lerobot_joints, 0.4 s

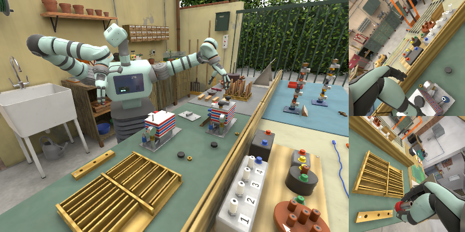R joints 140 63 -104 116 -122 97 -129, 498 -155 296, -3 -20 -98, 99 -13 -1, 17, tips 13 25 104, 20 55 106, 5 53 105. L joints 88 99 -57 103 -131 109 -158, 500 426 294, -14 -5 -99, -84 -52 15, 81, tips 13 10 103, 18 -89 104, 3 -90 105. Torso joints 196. Base. Camera 1235 -79 537, -85 29 -44, 34 94 -3
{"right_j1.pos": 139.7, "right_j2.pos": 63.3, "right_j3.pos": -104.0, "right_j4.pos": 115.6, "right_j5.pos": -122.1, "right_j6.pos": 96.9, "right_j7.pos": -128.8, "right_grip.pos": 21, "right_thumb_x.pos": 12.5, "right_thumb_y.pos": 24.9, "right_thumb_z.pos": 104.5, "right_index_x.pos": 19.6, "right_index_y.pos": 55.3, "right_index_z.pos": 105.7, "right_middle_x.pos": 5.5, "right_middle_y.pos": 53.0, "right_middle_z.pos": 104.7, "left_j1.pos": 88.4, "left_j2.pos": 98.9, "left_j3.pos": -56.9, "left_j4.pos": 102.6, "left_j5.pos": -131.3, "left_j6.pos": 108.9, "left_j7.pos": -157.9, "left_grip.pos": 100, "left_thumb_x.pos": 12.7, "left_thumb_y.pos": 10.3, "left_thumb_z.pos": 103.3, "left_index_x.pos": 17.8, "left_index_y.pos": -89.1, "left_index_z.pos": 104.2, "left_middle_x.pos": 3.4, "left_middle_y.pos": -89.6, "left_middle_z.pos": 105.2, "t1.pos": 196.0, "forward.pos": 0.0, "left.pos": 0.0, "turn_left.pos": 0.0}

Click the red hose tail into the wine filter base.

{"right_j1.pos": 138.8, "right_j2.pos": 64.2, "right_j3.pos": -104.3, "right_j4.pos": 115.1, "right_j5.pos": -122.2, "right_j6.pos": 95.8, "right_j7.pos": -129.5, "right_grip.pos": 2, "right_thumb_x.pos": 13.4, "right_thumb_y.pos": 33.0, "right_thumb_z.pos": 102.5, "right_index_x.pos": 19.3, "right_index_y.pos": 48.1, "right_index_z.pos": 104.2, "right_middle_x.pos": 5.7, "right_middle_y.pos": 51.6, "right_middle_z.pos": 104.5, "left_j1.pos": 89.4, "left_j2.pos": 97.1, "left_j3.pos": -57.3, "left_j4.pos": 102.1, "left_j5.pos": -133.0, "left_j6.pos": 110.6, "left_j7.pos": -157.9, "left_grip.pos": 100, "left_thumb_x.pos": 12.7, "left_thumb_y.pos": 10.3, "left_thumb_z.pos": 103.3, "left_index_x.pos": 17.8, "left_index_y.pos": -89.1, "left_index_z.pos": 104.2, "left_middle_x.pos": 3.4, "left_middle_y.pos": -89.6, "left_middle_z.pos": 105.2, "t1.pos": 196.1, "forward.pos": -16.2, "left.pos": 23.3, "turn_left.pos": 0.3}
